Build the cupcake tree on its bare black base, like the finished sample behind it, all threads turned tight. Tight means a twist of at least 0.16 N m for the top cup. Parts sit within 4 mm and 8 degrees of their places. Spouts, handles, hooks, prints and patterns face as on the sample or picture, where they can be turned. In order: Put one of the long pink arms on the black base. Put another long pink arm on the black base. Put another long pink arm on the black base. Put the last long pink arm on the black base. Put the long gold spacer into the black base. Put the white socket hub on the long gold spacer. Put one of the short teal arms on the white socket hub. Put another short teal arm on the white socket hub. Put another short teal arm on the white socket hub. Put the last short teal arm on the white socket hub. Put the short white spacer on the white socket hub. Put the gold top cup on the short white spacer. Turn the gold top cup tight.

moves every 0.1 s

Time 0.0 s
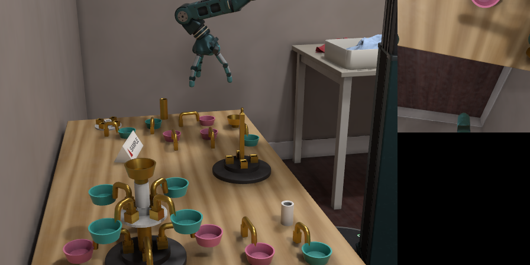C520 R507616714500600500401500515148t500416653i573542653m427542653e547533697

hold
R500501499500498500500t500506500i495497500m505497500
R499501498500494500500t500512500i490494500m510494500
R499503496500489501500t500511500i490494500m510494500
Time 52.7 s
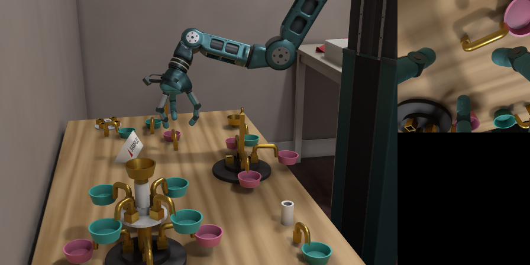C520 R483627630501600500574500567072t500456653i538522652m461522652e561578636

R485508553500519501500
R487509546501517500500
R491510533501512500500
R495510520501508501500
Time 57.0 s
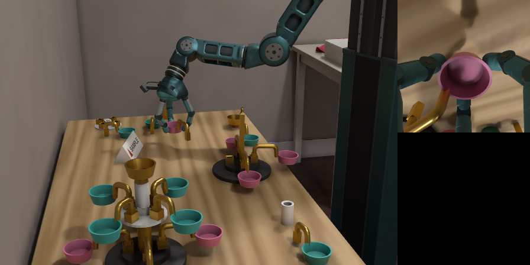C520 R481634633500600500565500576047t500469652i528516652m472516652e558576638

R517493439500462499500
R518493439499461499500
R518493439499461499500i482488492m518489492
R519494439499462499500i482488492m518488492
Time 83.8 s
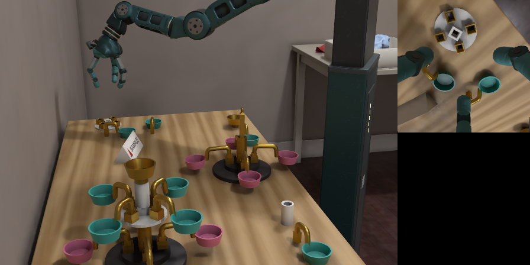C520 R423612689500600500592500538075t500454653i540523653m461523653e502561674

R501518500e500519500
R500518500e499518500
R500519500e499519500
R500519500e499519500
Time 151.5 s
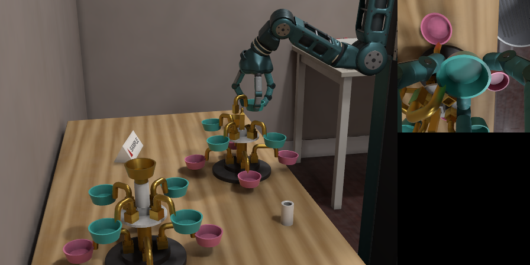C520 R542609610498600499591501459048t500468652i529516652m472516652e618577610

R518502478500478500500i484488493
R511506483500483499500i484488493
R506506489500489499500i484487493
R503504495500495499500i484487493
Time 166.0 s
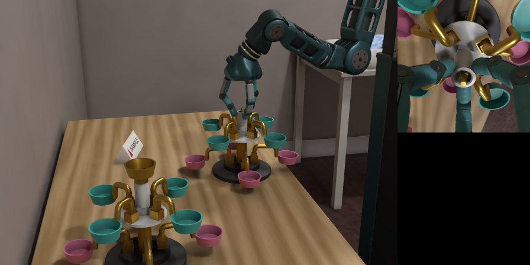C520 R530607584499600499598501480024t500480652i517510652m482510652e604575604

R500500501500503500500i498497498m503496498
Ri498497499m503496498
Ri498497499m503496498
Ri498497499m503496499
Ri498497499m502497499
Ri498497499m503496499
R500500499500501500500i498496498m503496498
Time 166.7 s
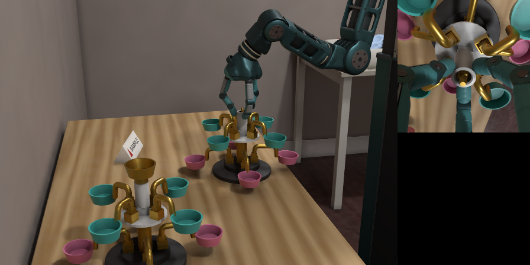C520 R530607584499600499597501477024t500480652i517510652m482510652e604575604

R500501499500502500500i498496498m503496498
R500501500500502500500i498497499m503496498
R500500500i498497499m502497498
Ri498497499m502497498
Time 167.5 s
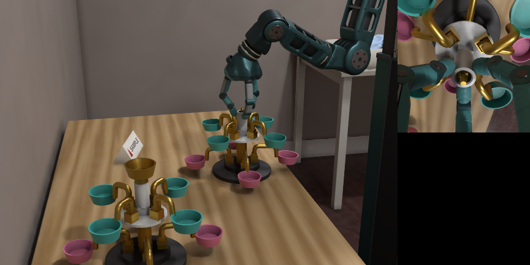C520 R530607584499600499597501475024t500480652i517510652m482510652e604575603

R500500501500503500500i498497499m503496499
Ri498497499m503496499
Ri498497498m503496498
Ri498496498m503496498
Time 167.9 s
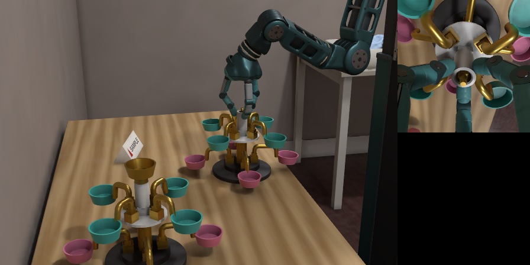C520 R530607584499600499596501472024t500480652i517510652m482510652e604575603

Ri498496499m503496498
Ri498496499m502496498
Ri498496499m502496498
Ri498497499m502497499
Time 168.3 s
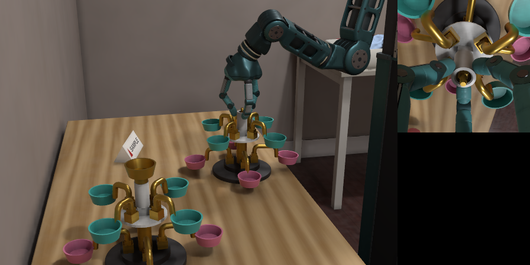C520 R530607584499600499596501472024t500480652i517510652m482510651e604575603

Rt500501500i499499500m501499500
Rt500499500i501500500m500500501
Rt500499500i501501500m499500500
R500501500t500498500i502501500m499501500
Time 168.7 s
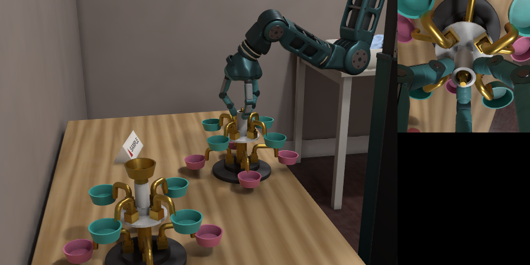C520 R530607584499600499596501472026t500479652i518511652m481511652e604575603

Rt500497500i502501500m498501500
Rt500495500i505503500m495503500
Rt500494500i506503500m495503500
hold
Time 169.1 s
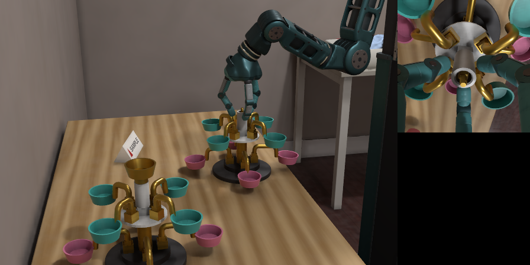C520 R530607584499600499596501472037t500473652i523513652m477513652e604575603

Rt500497500
Rm499501500
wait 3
R500500500500501500500t500504500i496498500m504498500
R500500500500503500500t500510500i491495500m509495500
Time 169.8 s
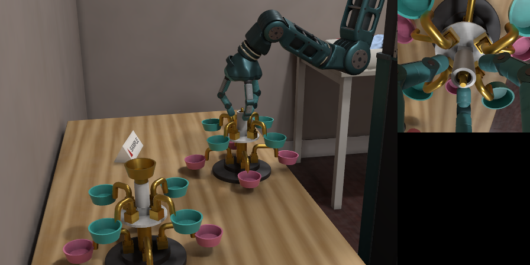C520 R530607584499600499596501471037t500473652i523513652m477513652e604575603

Rt500511500i490494500m510494500
Rt500503500i498499499m502499500
Rt500503499i495497498m505497498
Ri495497497m505497497
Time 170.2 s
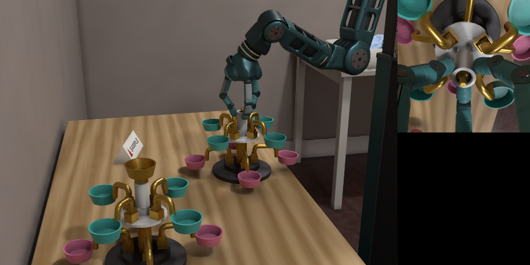C520 R530607584499600499595501470025t500479652i518510652m482511652e603575603

Rt500504499i494497498
Rm505497498
hold
R500499499500498500500
R500500499500497500500
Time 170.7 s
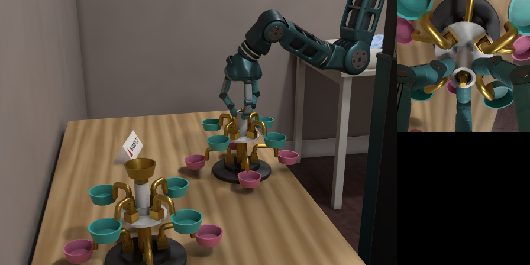C520 R530607584499600499596501471024t500480652i517510652m482510652e604575603

R500500500
hold
hold
hold
R500500500500501500500
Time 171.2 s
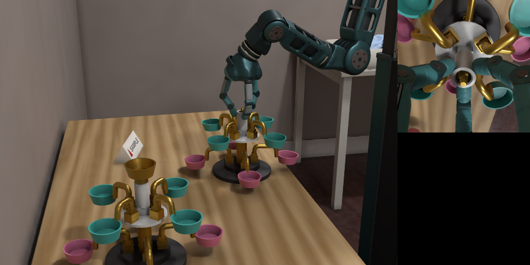C520 R530607584499600499596501472024t500480652i517510652m482510652e604575603

R500500500500503500500
hold
hold
Ri497498499m503497499
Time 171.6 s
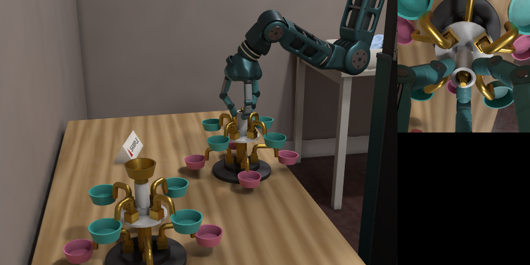C520 R530607584499600499595501470024t500480652i517510652m482510652e603575603

Rt500501500i499499500m501499500
Rt500499500i501500500m499500500
Rt500498500i501501500m499501500
Rt500498500i502501500m498501500
Rt500497500i502501500m498501500
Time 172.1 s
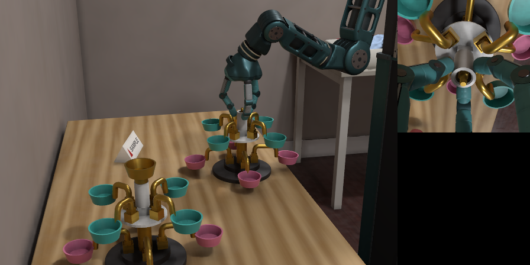C520 R530607584499600499595501470027t500478653i518511652m481511653e603575603

Rt500494500i505503500m495503500
Rt500494500i506503500m495503500
Rt500495500
hold
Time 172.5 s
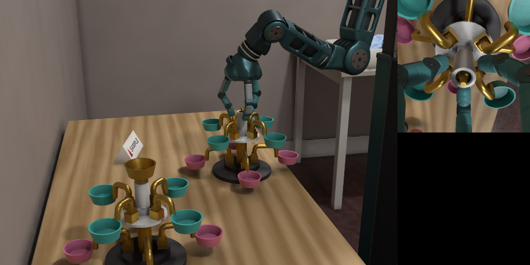C520 R530607584499600499595501470039t500472653i524514652m476514653e603575603

Rm499501500
hold
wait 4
R500491500
R500482500t500498500i502501500m498501500
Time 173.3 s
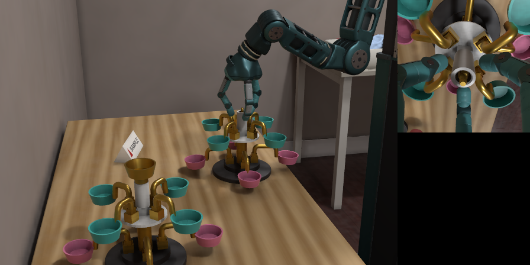C520 R530606584499600499595501470042t500471653i525514653m475514653e603575603

R495477502499501500500t500492500i507504500m493504500
R488478505t500487500i512507500m488507500
R477485510t500488500i511507500m489507500
R466494514501500499500
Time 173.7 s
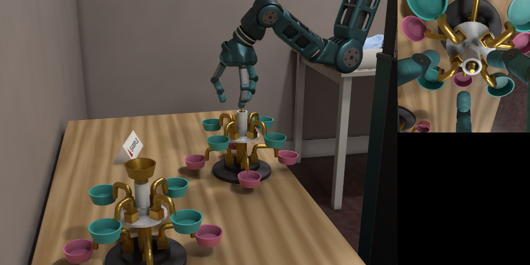C520 R525598586498600498595501469065t500459653i535520653m465520653e596573602

R458507519502498499500
R455517522503496499500
R460523520503495499500
R467525516502496500500
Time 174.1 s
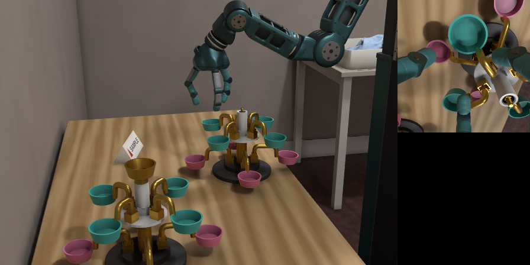C520 R507603595501600502596499474071t500456653i538522653m462522653e584568603

R477522510501497501500
R485516505500498502500
R492508502
R497503501
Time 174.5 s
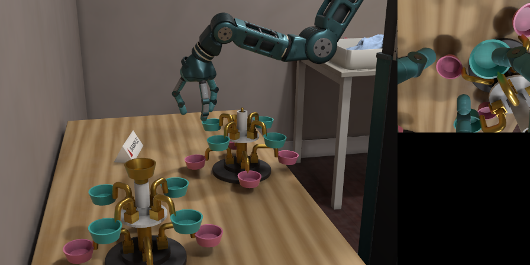C520 R500610598500600502597500476071t500456653i538522653m462522653e581566604

hold
hold
B500500499
B496500492
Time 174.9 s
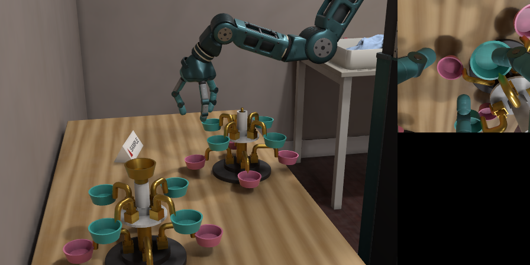C520 R500610598500600502597501476071t500456653i538522653m462522653e581567604

B488500477
B479501461
R502498503 B472501447
R503498504 B467502438
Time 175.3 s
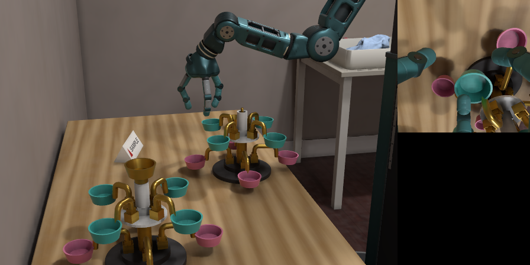C520 R503611612500600503595501469071t500456653i538522653m462522653e586567613

B464502431
R501500501 B463502428
B464502431
B467502436
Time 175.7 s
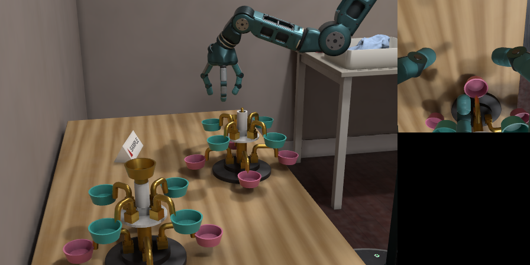C520 R521610650500600502585501448071t500456653i538522653m462522653e600567630

B473502447
R499500499 B480501462
R498500498 B488501478
R497501497
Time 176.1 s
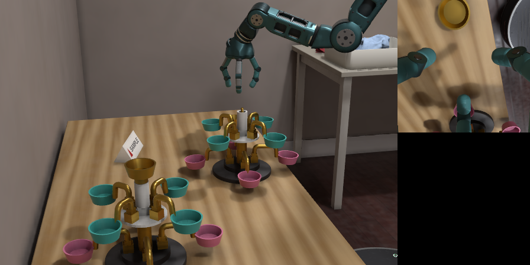C520 R534610668500600502579501438071t500456653i538522653m462522653e610567639

R497501497
hold
hold
hold
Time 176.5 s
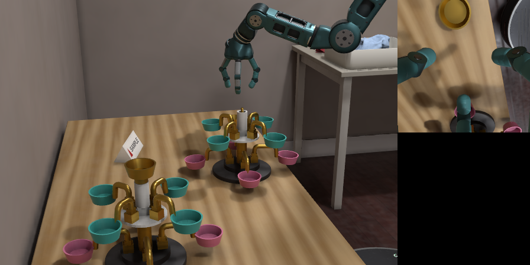C520 R533611667501600502579501438071t500456653i538522653m462522653e609567638

hold
hold
hold
hold
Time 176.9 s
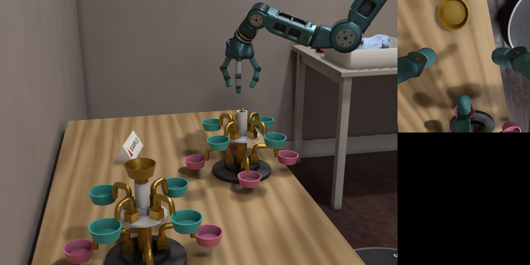C520 R534610667501600502578501438071t500456653i538522653m462522653e610567638

R499508505499501500500 B500500500
R498516511
R496525517498501500500
R494531521
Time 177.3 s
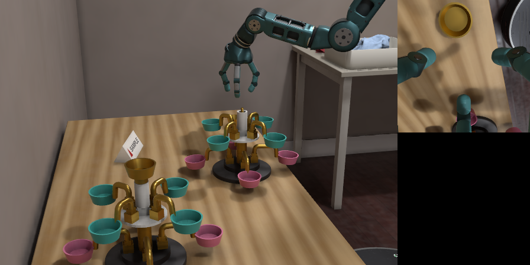C520 R533616671501600501578500437071t500456653i538522653m462522653e609566640

R495535523
R495533521
R498527514500499501500
R499519508
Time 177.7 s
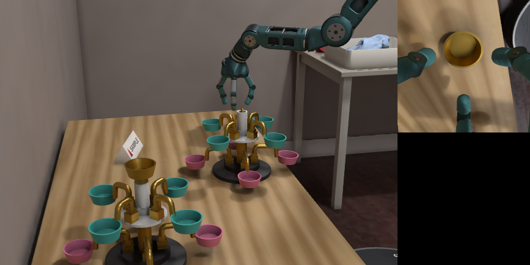C520 R531630679501600500578499437071t500456653i538522653m462522653e605563645

R501510503
R500503501
hold
R500500500
hold
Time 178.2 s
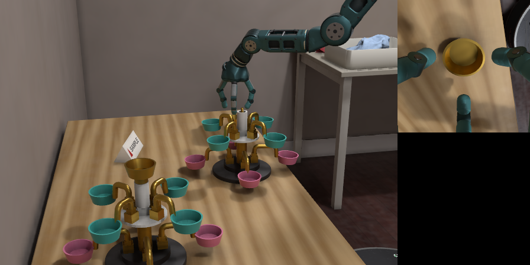C520 R531632680500600500578500438071t500456653i538522653m462522653e605563645

R500503500
R500506500
R500510500
R500513500500500501500
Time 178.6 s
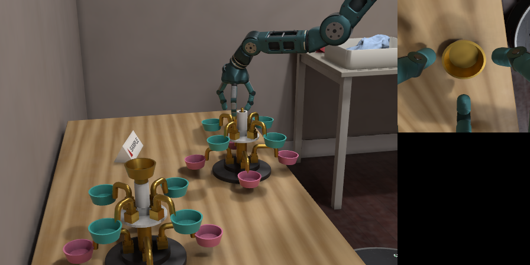C520 R531635680500600500578500438071t500456653i538522653m462522653e604562646

R500515500
R500516501
R500515500
R501512500
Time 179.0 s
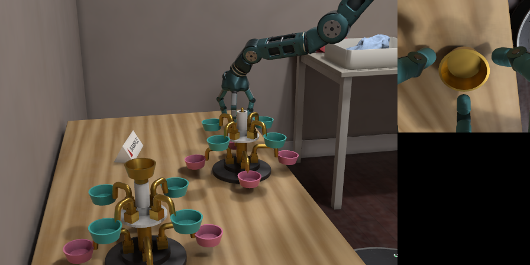C520 R531641680500600500578500438071t500456653i538522653m462522653e603561647

R500507500
R500504500
hold
hold
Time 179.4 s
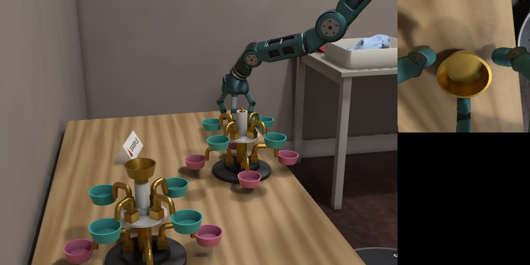C520 R531643680499600500578500438071t500456653i538522653m462522653e602560647

hold
Rt500506500i495497500m505497500
Rt500512500i490494500m510494500
Rt500512500i489494500m511494500
hold
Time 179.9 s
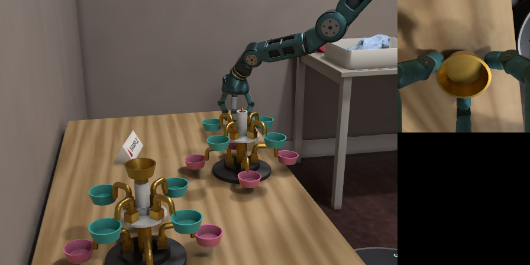C520 R531643680500600500578500438051t500467653i530517653m470517653e602560647

Rt500505498i494497498m506497498
Rt500509496i488493495m512493495
Rt500515494i481489491m519489491
hold
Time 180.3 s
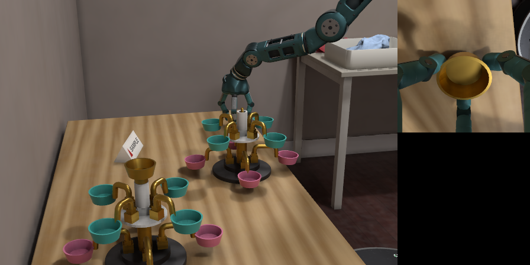C520 R531643680500600500578500438047t500469651i528516652m472516652e602560647

R500500500
Ri482490493
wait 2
R499492500
R499484499
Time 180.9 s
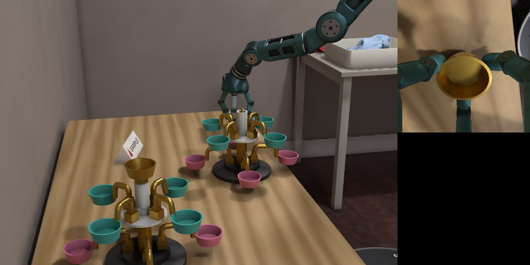C520 R531641680499600500578500437047t500469651i528516652m472516652e602560647

R497476494500500499500
R496472486500499499500
R494469472500496499500
R494470459500493499500
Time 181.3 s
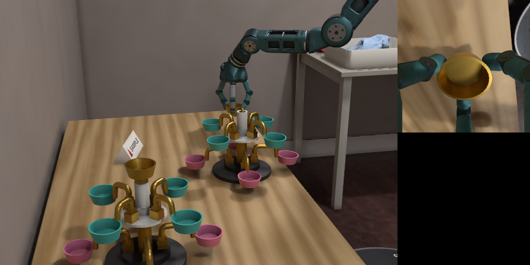C520 R529630672500600500580500440047t500469651i528516652m472516652e605563643

R494471450500491500500
R496473446500489500500
R498473444499488500500
R498473443499488500500
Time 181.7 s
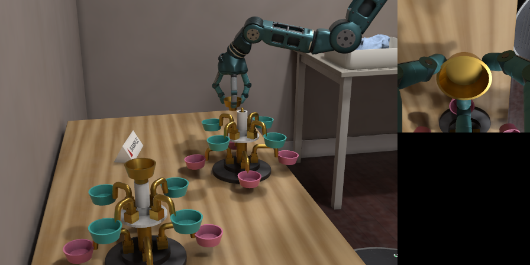C520 R527619652500600500588500452047t500469651i528516652m472516652e608566634

R499474444500488500500
R499474444500487499500
R500474444499486499500
R501473443499486500500
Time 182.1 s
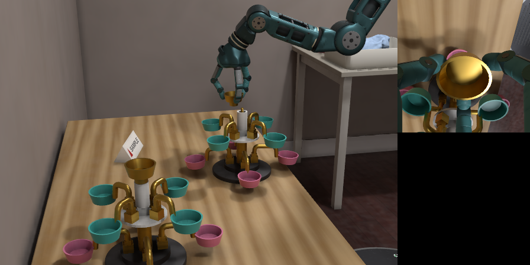C520 R526607626500600500596500472047t500469651i528516652m472516652e607566626

R502473444499486500500
R502474444499486500500
R503475444500486500500
R504478444500486500500
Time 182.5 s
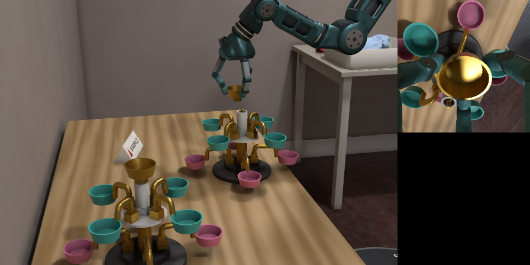C520 R527597602500600501600500492047t500469651i528516652m472516652e605564618

R504482448499487500500
R504490456499489500500
R504498468499491500500
R503503479499494500500
